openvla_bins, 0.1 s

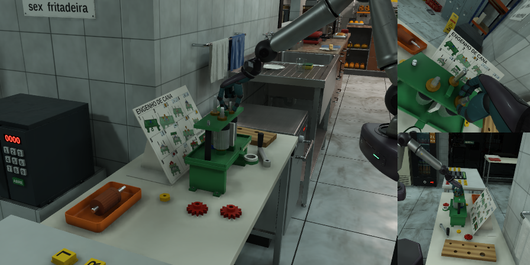R 114 -91 1365, -1 94 34, -91 -15 38, 19, tips 15 31 124, 24 65 125, 6 63 124, -10 40 65, -22 39 59. Base. Camera 1380, 1 -94 -34

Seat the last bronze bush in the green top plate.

128 119 125 128 128 128 69 128 128 128 128 128 128 128 128 128 128 128 128 128 128 128 128 128 128
